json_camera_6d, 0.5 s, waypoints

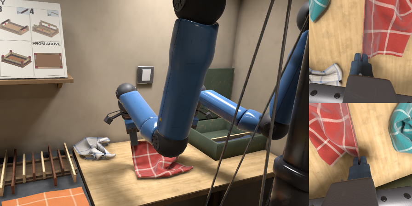R 116 157 1147, -26 91 32, -31 -39 87, 2. L -83 160 1076, 10 89 45, 19 43 -88, 2. Base. Camera 549, 5 -96 -26
{"right": {"position": [0.116, 0.157, 1.147], "rotation": [-0.913, -0.129, -0.387, -0.313, -0.390, 0.866], "gripper": 0.002}, "left": {"position": [-0.083, 0.160, 1.076], "rotation": [0.977, -0.171, 0.125, 0.188, 0.429, -0.883], "gripper": 0.002}, "base": [0.000, 0.000, 0.000]}

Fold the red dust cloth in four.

{"right": {"position": [0.117, 0.087, 1.144], "rotation": [-0.883, -0.114, -0.455, -0.325, -0.551, 0.769], "gripper": 0.004}, "left": {"position": [-0.079, 0.097, 1.064], "rotation": [0.939, -0.221, 0.264, 0.343, 0.554, -0.758], "gripper": 0.005}, "base": [0.000, 0.000, 0.000]}
